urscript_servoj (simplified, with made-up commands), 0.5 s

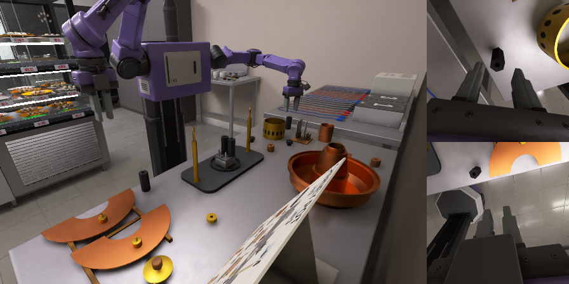R joints 157 -13 -44 117 49 -68 -43, 380 -440 272, 1 0 -100, 10 -100 0, 18. L joints 140 93 32 106 55 100 -42, 420 479 117, 0 0 -100, -44 -90 0, 46. Torso joints 725. Base. Camera 1035 -588 455, -70 58 -41, 65 76 -2
right: servoj([2.7418, -0.2298, -0.7662, 2.0474, 0.8468, -1.1789, -0.7589])
right: rq_move(205)
left: servoj([2.4463, 1.6158, 0.5641, 1.8542, 0.9614, 1.7474, -0.7315])
left: rq_move(129)
set_torso([0.725])
set_base([0.000, 0.000, 0.0000])

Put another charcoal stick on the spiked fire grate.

left: servoj([2.3725, 1.5446, 0.4710, 1.8161, 1.0725, 1.5150, -0.6172])
set_base([0.000, 0.000, -0.0003])
